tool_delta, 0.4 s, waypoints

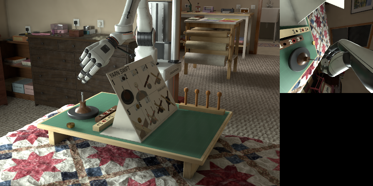R -258 392 1483, -67 74 12, -20 -2 -98, 31, tips 22 41 177, 34 92 178, 9 93 178, -14 61 80, -32 60 72. Base. Camera 1348, 0 30 95, 100 0 0

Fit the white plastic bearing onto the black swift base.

R492494507515521519485t501510497i499496499m499494498r500500500l501500500 B500500500
